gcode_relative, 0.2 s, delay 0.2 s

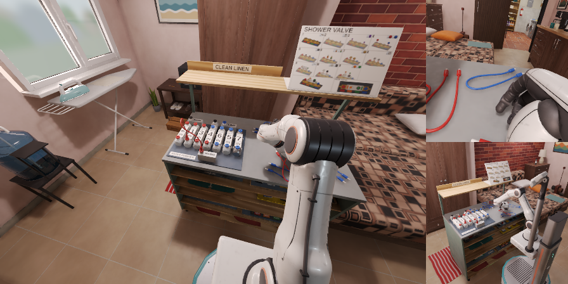R 692 -156 887, 39 -26 -88, -30 -94 14, 43, tips 19 23 174, 21 112 176, 9 62 105, -14 57 94, -31 55 85. Base. Head 14 43. Camera 22 176 1541, 71 17 -69, 23 -97 0

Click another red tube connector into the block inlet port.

G91 G1 X3.3 Y12.3 Z0.4 A0.0 B0.0 C0.0 S41.1
M100 (thumb) 1.8 -0.4 -0.2
